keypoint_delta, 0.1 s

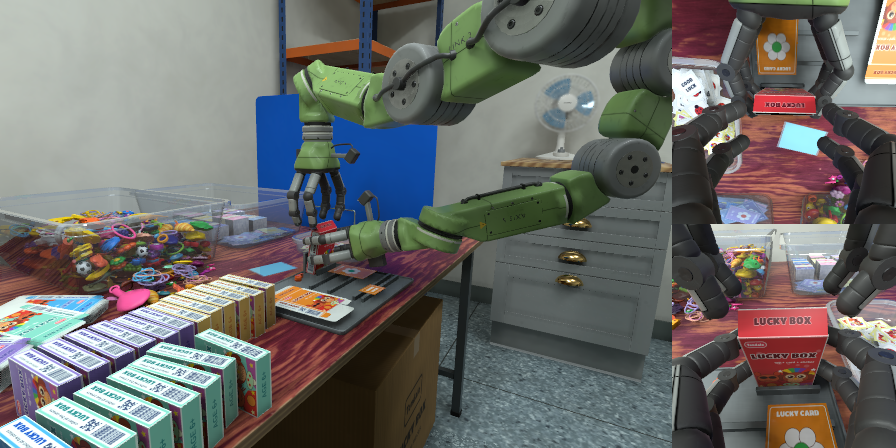R -26 211 804, -81 26 52, 54 0 84, 59, tips 18 -37 146, 18 38 146, -18 38 146, -18 -37 146. L -34 150 810, 1 100 -1, -54 0 -84, 68, tips 18 42 147, 18 -42 147, -18 -42 147, -18 42 147. Base. Camera 269, 0 20 98, 100 -1 0

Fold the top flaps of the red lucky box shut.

R500500500508500512492500488t500503500i500496500m500496500r500503500 L499506501498499496503499504t500500500i500500500m500500500r500500500 B500500500
